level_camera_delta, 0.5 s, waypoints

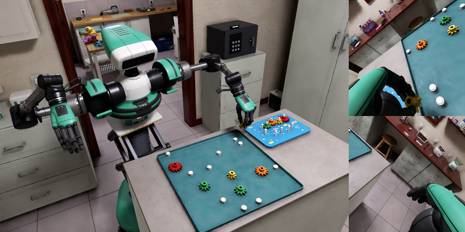R -393 517 722, -1 100 0, 50 0 -87, 96, tips 15 -12 123, 21 106 124, 4 106 125, -13 107 122, -28 104 102. L 288 696 1028, 0 100 -1, -50 1 87, 12, tips 15 -33 124, 24 -60 126, 6 -60 125, -10 -41 57, -22 -41 51. Base. Camera 1665, -4 52 85, 100 7 0

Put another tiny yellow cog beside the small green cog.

R500500500 L578502534500458500488t501491497i499505498m500503499r500498499l501501500 B500500500
